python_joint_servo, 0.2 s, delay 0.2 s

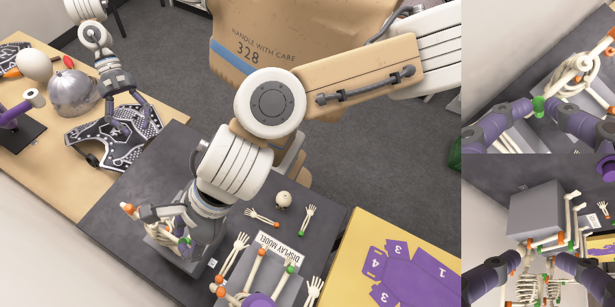R joints 105 81 -107 131 -36 6 -7, 380 -241 251, 41 65 -64, -85 53 0, 31, tips 0 -24 146, 0 23 146. L joints 128 -1 -130 62 -44 39 -141, 559 63 353, 32 -25 -91, -63 -78 0, 9, tips 0 13 146, 0 -12 146. Torso joints 523. Base. Camera 610 195 832, -43 -27 -86, -52 85 0
right.servo_j([1.825, 1.417, -1.874, 2.282, -0.627, 0.100, -0.116])
right.gripper.move(0.031)
right.move_thumb(0.000, -0.024, 0.146)
right.move_index(0.000, 0.023, 0.146)
left.servo_j([2.242, -0.017, -2.267, 1.077, -0.772, 0.689, -2.462])
left.gripper.move(0.009)
left.move_thumb(0.000, 0.013, 0.146)
left.move_index(0.000, -0.012, 0.146)
torso.move(0.523)
base.move(0.000, 0.000, 0.000)

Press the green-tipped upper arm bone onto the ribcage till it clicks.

right.move_thumb(0.000, -0.025, 0.146)
left.servo_j([2.235, -0.015, -2.266, 1.083, -0.769, 0.679, -2.459])
left.gripper.move(0.000)
left.move_thumb(0.000, 0.007, 0.146)
left.move_index(0.000, -0.005, 0.147)
